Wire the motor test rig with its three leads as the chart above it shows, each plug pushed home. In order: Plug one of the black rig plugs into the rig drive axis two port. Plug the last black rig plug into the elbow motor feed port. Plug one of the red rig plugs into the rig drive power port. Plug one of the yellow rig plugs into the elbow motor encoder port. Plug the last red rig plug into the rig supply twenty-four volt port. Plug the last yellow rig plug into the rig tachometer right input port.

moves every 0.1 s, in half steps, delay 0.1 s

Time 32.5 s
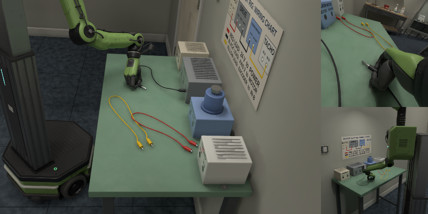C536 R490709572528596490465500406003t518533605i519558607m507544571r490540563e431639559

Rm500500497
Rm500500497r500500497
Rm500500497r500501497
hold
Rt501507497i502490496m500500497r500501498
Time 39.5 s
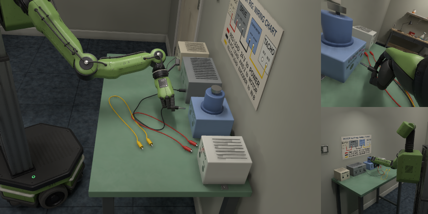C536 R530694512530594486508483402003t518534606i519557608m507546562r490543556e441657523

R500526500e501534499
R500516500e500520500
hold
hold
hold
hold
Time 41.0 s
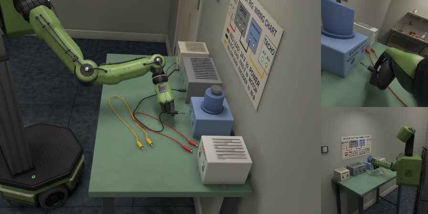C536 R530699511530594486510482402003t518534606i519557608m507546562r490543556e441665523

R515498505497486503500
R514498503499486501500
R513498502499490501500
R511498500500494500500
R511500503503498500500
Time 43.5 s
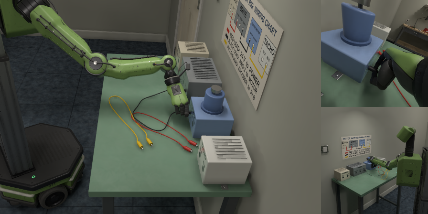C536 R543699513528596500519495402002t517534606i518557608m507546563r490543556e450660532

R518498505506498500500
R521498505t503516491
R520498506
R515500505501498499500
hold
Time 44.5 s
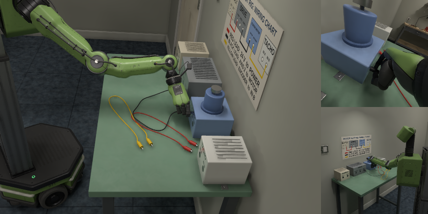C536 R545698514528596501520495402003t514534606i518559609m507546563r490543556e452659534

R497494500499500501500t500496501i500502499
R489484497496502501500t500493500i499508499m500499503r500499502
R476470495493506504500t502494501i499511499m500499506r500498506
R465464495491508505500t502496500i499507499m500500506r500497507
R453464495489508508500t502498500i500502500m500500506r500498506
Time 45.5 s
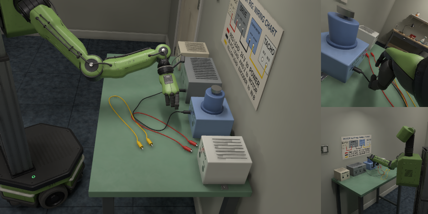C536 R531689512521597487512485402017t517525606i517570608m507544574r490540566e447660526

hold
R497498500
hold
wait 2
B504500495
B515500481
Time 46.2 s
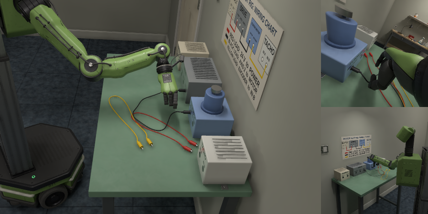C536 R530688512520597486512484402017t517525606i517570608m507544574r490540566e446660525

R500502500 B531499460
R504504502 B543497439
R504504499 B548496429
B545496435
R497498497500500500500 B535497449
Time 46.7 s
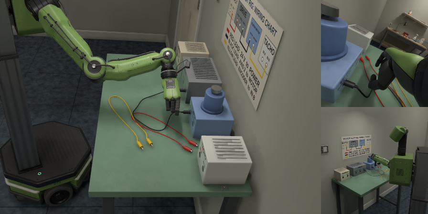C536 R533688498518597484500484401017t517525606i517569608m507544574r490540566e451660522

B520498469
hold
R496496501
hold
hold
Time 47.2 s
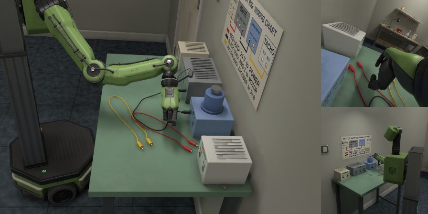C536 R530688485516597482490484402017t517525606i517569608m507544574r490540566e452660517

hold
R500500500500500500500
hold
hold
hold
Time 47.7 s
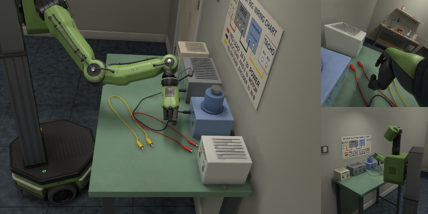C536 R531688486516597482491484402017t517525606i517569608m507544574r490540566e452660517

hold
R499504490501504499500t499494500i499506500 B500500500
R500510477503510497500t498488506i498514508
R502518465507516496500t498485513i498520517
R507522458509520495500t499485516i499514515
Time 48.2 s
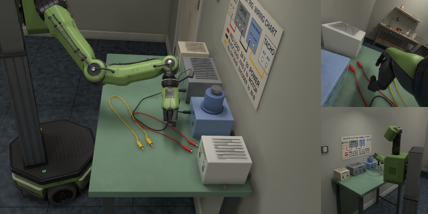C536 R531689484517597483488485402026t516519608i516576610m507544574r490540566e453659517

R515518464510516490500t500490511i500505507
R523512472509510486500t501495505i500500502
R526508486507504487500
R523504495504500490500t500499500
R516500499502498493500t499499500
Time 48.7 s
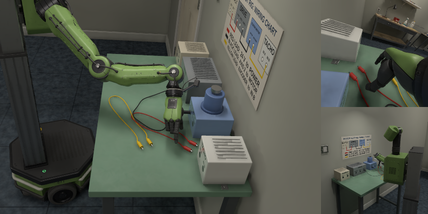C536 R536693476523597489475494403049t516504625i515591626m507544574r490540566e457656520

R510500499
hold
R503500500500498500500
hold
hold
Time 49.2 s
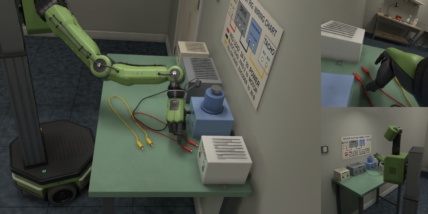C536 R538694476526596490477496403050t515503625i515591626m507544574r490540566e458655521

hold
R502500496499500499500
R504504490500498497500
R509508480499496496500
R515512472500494494500
R518514466499490493500
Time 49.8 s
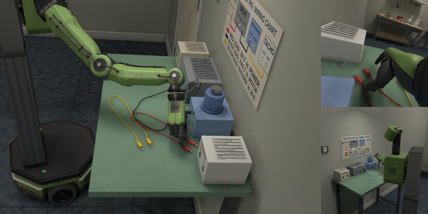C536 R540695473528595490479496402050t515503625i515591626m507544574r490540566e459655521

R519514465497490491500
R519514465496490490500
R519512468497490489500
R515510475496492490500
R509508483496494493500
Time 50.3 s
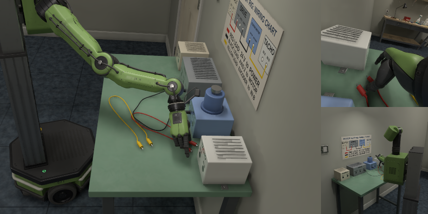C536 R545698465537593491487496401049t515503625i515591626m507544574r490540566e460652521

R504514493499496496500
R501520499500496497500
R501520501
R499516499499498499500
R494508494499500499500
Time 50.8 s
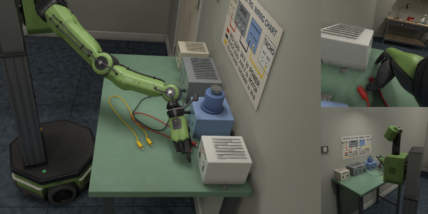C536 R546703463540591492491495401049t515503625i515591626m507544574r490540566e460653521

R490502487500504500500
R486500483501506501500
R485500478500506503500
R484500477500504503500
R484498477500504503500
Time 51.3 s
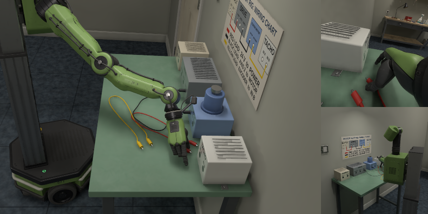C536 R543703459539592490487495401050t515502625i515591626m507544574r490540566e460652520

R485498478500504503500
R486498483t499501500
R492500491499502501500
hold
hold
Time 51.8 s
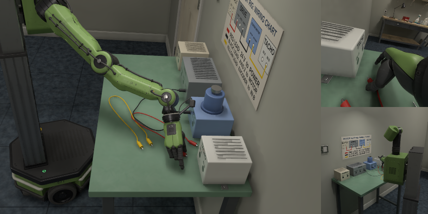C536 R540703455537592489485494401050t515503625i515591626m507544574r490540566e460650519

R500500500
R500500503t500501499i500499498
R500498511503504503500t501506494i501491486
R501498524506506503500t501511486i501489482
R502496534507508504500t500511484i501490486
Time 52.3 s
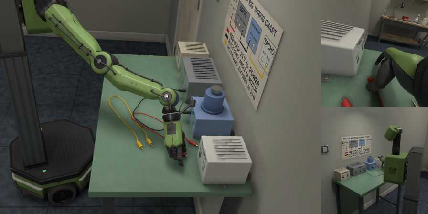C536 R540703456536593490483496401040t516508621i515582617m507544574r490540566e460651519

R499496537507508504500t500510488i501490494
R498496530506508503500t501509495i501494499
R498498521504506502500t500504498i500497499r500500499
R500504511t500501499i500497500r500500501
R500508506t500501499r500500501
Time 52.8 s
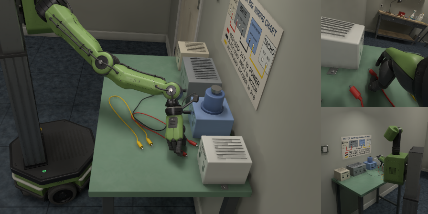C536 R540702464533594492477500403021t516521607i517572607m507544574r490540565e461652521

R500512500t501502500
R500516500499498499500t501503500
R500518500t501506499i501493498m500500499r500500498
R500518500500498497500t500502500i500499500m500500501r500500499
R500516500i500502500
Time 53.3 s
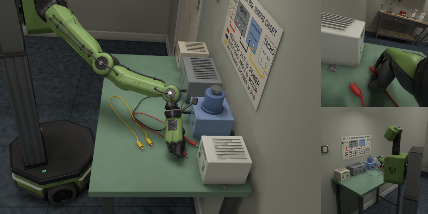C536 R540706464534594492478500402014t517526606i518566607m507544573r490540565e460653522

R500512500r500500501
R500508500
R500504500499500499500
hold
R500504500
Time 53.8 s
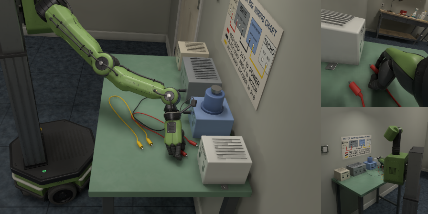C536 R540708464536593492479500402016t517525606i517569607m507544575r490540566e460654522

Rt500499501
hold
Rt500503501i500496501
R500502500t500504501
Ri500495500
Rt500503500i500495500
Ri500495500
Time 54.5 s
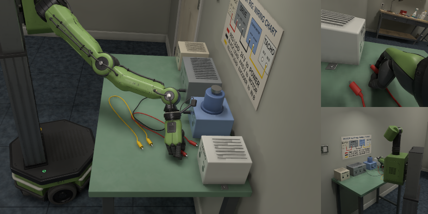C536 R540708464536593492479500402011t517528606i517565608m507544575r490540566e460654522

Rt500502500i501495500
Rt500503500i501495500
Rt500503500i501495500
Rt500500499i500499499m500500499
Rt500503498i500497497m500500498r500500498
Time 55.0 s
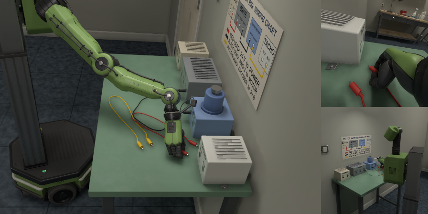C536 R540708464536593492479500402005t518531607i519559608m507544575r490540566e460654522

Rt501506497i501494496m500500497r500500497
R499500501m500500497r500500497
Rt500504499i501495499m500500497r500500497
Rt499501500i500497500m500500497r500500497
Rm500500497r500500497
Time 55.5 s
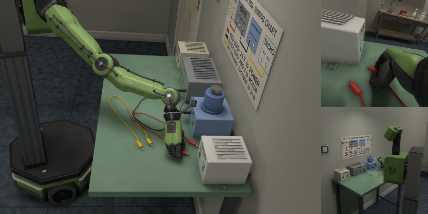C536 R540709464535593492479500402002t518533605i519558607m507544571r490540563e460654522

Rm500500497r500501497
Rt500501499m500500497
R500500500t500502499i501496498m500500497
R500492500t500501499r500501499e501490501
R500478500e501474501
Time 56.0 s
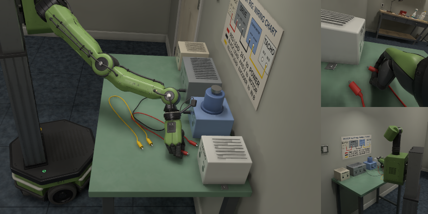C536 R540708464535593492479500402003t518533606i518558608m507544566r490541559e460654522

R500460500e501458501
R499446501e501450499
R499438501e501448499
R500440500e501450499
R500448500e501450499
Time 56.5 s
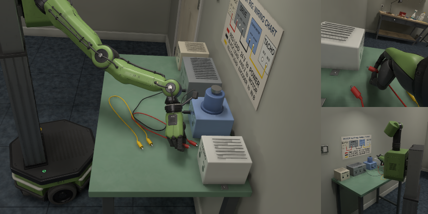C536 R540698464535593492478500402003t518533606i519558608m507544565r490542558e460644522

R500452500e501452501
R499458501e501454501
R499470501e500460503
hold
R500498500
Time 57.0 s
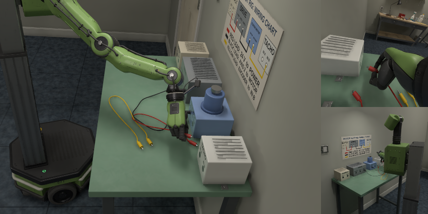C536 R540686464535593492479500402003t518533606i519558608m507544565r490542558e460632522

hold
hold
hold
R496494501499500501500t500502499
R493494504497502503500t501505498i501493496m500501500
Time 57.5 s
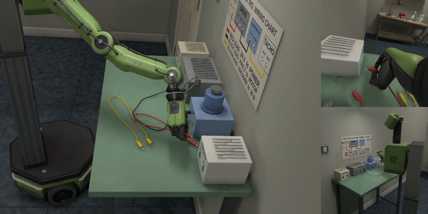C536 R540686464535593492479500402003t518533606i519558608m507544565r490542558e460632522

R487492507493502504500m500501499r500501499
R483488511489502505500t501506497i502492496
R473482518484502507500m500500498r500501498
R461478526481502510500
R453474534477498508500t500507497i500491496
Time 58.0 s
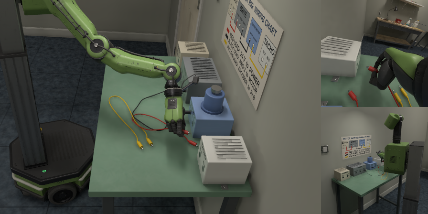C536 R536684466532594485477492403002t518534606i520557608m507545564r490543557e455636519

R444470543474496505500t501509496i501490495
R438468551474494502500t501510495i501489494
R435468559473490501500t502512494i502487493
R433468569475484499500t502514493i502486492
R433468578477480497500t502515492i503485491
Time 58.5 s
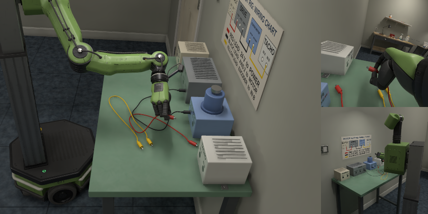C536 R522676477529589465482469407002t517534606i519557608m507545563r490543556e438639507

R433468592482474495500
R434470602487470495500
R437474610496466496500t504515492
R442478616504464496500
R454488619519468493500
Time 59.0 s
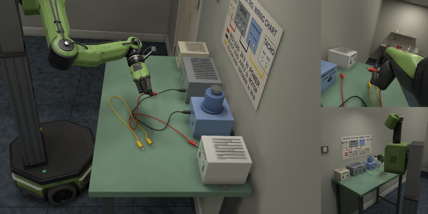C536 R505668500542582461503456410001t516534606i519556608m507545563r490543556e427629496

R466500621531474492500
R489520619544482494500
R512536619552490497500
R533548615554498501500
R544552613551502504500
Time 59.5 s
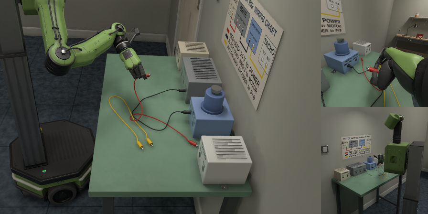C536 R500670531552585495519482403001t517534606i519556608m507545563r490543556e423642502

R551556609547504508500
R553556607541504511500
R554556603536504515500
R556556604532502516500
R557556606531502518500
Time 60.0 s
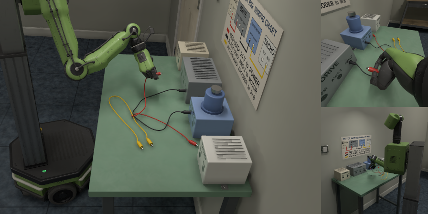C536 R513684560546584527515523404001t517534606i519556608m507545563r490543556e430668534

R556554604526502519500
R548544590521502516500
R537534570515502513500
R526524550511502509500
R518516536508500506500
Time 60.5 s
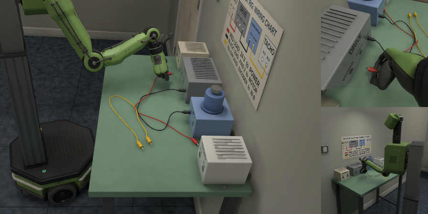C536 R526696584534583545509545411001t517534606i519556608m507545563r490543556e441670560

R511510523t504513493i502487492
R504506513503500503500t504509496i501491495
R500502506t504506497i501494496
R500500503
Ri501493496
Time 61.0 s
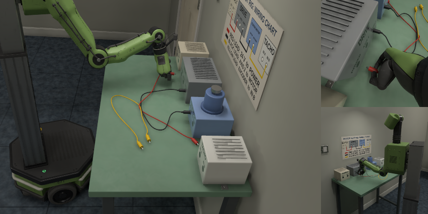C536 R528699590532582548507548413002t519534606i518557608m507545563r490543556e444669566

Rt501507497
R500500500
hold
hold
hold
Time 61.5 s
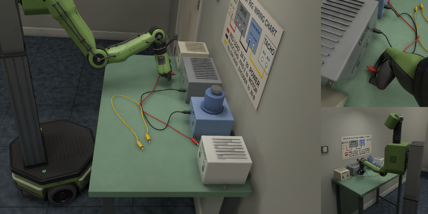C536 R528699590532582548507548413002t520534606i518557608m507545563r490543556e444668566

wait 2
R507500499499494496500
R513500499497488494500
R518500499496484493500
R518500499496482493500
R518500499496484493500
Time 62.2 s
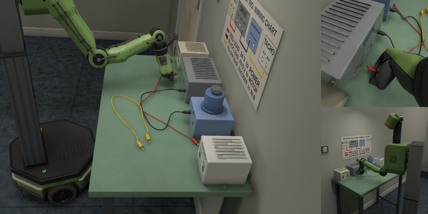C536 R531699590531582549516546413002t520534606i518557608m507545563r490543556e444668565

R516500499497488491500t500507496
R514498500
R511500500
R510498502500498500500
R510500502
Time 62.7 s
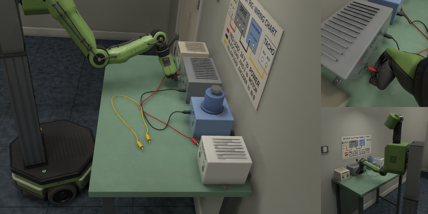C536 R535699590531581550524544413002t519534606i518557608m507545563r490543556e445668564

R507500502500500500500
R506500500
Rt501508496i502491495
Rt501510495i502490494
Rt501511494i502488493
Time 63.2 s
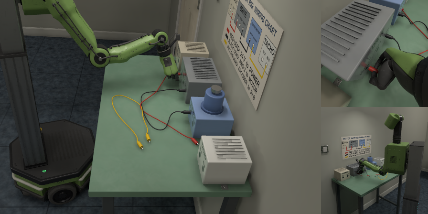C536 R536699590530581550525544414002t518534606i519557608m507545563r490543556e446667565

Rt502513493i503487492
Rt502514493i502485491
Rt502514493i501484489
Ri503485491
hold
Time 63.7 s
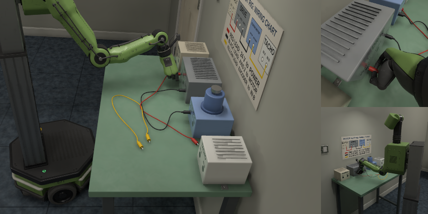C536 R536699590530581550524544413001t518535605i518557608m507545563r490543556e446667565

hold
R504498504
R507498504
R510498504
R510498504
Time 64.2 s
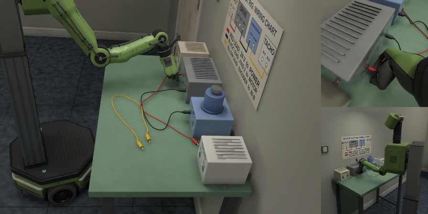C536 R536699590530581550524544413001t518535605i519557608m507545563r490543556e446667565

R511496506
R514496506
R515496505
R517496506
R518496505
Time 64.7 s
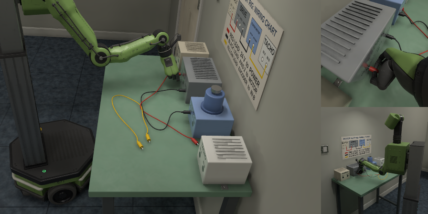C536 R537699590530581550524544413001t517535605i519557608m507545563r490543556e447666566

R520496506
R523494506t503514493
R524494508
hold
hold
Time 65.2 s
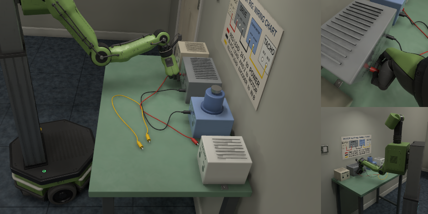C536 R538699590530581550524544413001t514535605i519557608m507545563r490543556e448666566

hold
hold
hold
R508496506t502507497i501491496
R501498504t501500500i500499500
Rt500498500i500501500
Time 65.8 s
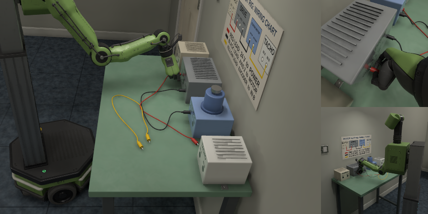C536 R538699590530581550524544414001t514535605i519558608m507545563r490543556e448666566

R503498503t500497500i501502499
R499492501t500496500i500503499
R492484500t500492500i499508499m500499503r500499502
R477472500t501492502i498510499m500499506r500498506
R463464496497500500500t502495501i499507500m500500507r500497507
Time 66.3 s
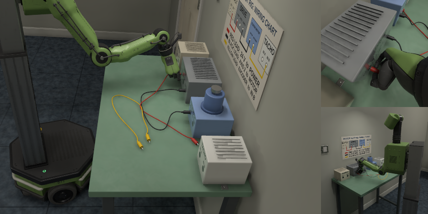C536 R537697591530581550525544414009t514530605i518563608m507544563r490543556e448666565

R453466495i499502500m499500506r500498506
R449472496m499500505r500500504
R458480499499500501500t501500500i500499500m500500504r500500503
R469486499
R480492500m500500501
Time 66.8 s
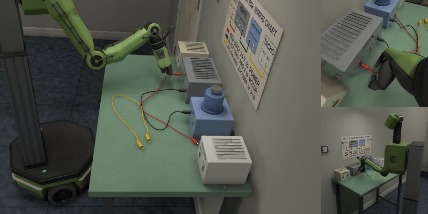C536 R526689589531582549525542413017t516525606i517569607m506544573r490540565e442669562

R489496500
hold
R499500501
R499500501
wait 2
R511506503501504504500
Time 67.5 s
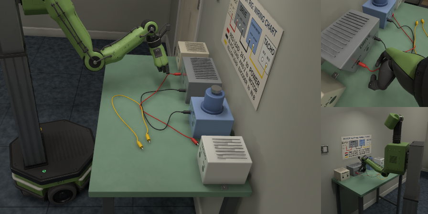C536 R523688589530582548524542413017t517525606i517569608m506544574r490540566e441670561

R524512505501506510500
R537518506501510513500
R544522508503512514500
R544522508503512514500
R541520505501512513500
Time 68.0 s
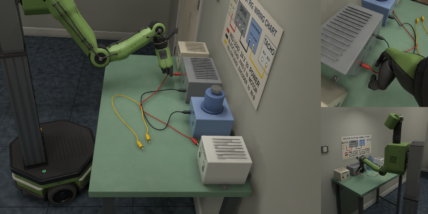C536 R530692590526584548515545412017t517525606i517569608m506544574r490540566e447666566

R527522502501508507500
R514524500
R504522499500500500500
R503516500
R501510501500500500500
